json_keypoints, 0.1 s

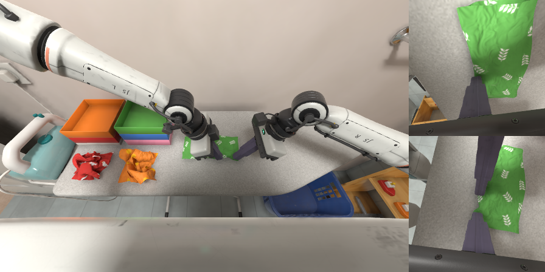R 366 -119 897, 1 42 -91, 100 -1 0, 0. L 365 -51 899, 0 -41 -91, 100 0 0, 0. Base. Head 0 55. Camera 142 0 1342, 57 0 -82, 0 -100 0
{"right": {"points": [365.3, -170.0, 1005.9, 356.1, -119.3, 897.1, 376.1, -119.4, 897.2]}, "left": {"points": [364.8, -2.3, 1008.1, 374.9, -51.3, 898.5, 354.9, -51.3, 898.5]}, "base": [0.0, 0.0, 0.000], "head": [0.001, 0.959]}

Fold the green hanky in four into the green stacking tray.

{"right": {"points": [365.5, -169.3, 1003.0, 356.1, -118.4, 894.2, 376.0, -118.5, 894.3]}, "left": {"points": [365.3, 1.8, 1008.8, 375.4, -44.3, 898.1, 355.4, -44.3, 898.0]}, "base": [0.2, 0.0, 0.000], "head": [-0.001, 0.958]}
